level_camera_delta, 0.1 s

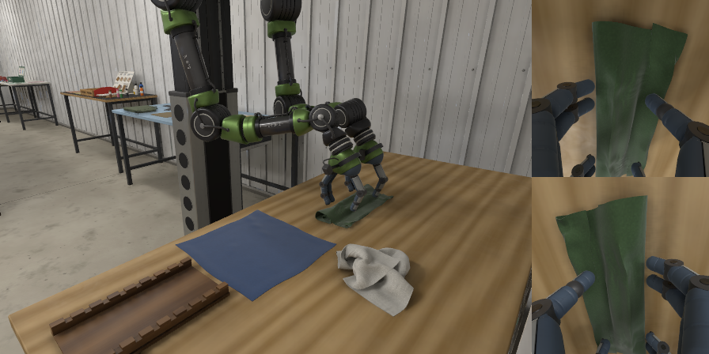R 207 384 853, -1 100 1, -73 -1 69, 58, tips 0 -38 145, 12 37 147, -12 37 147. L 296 383 947, 0 100 1, 72 1 -69, 57, tips 0 38 146, 12 -37 146, -12 -37 146. Base. Camera 1279, 0 34 94, 100 1 0

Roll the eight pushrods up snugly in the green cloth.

R499499500500500500501t500500501i500500500m500500500 L498499501500500500501t500500500i500500501m500500501 B500500500
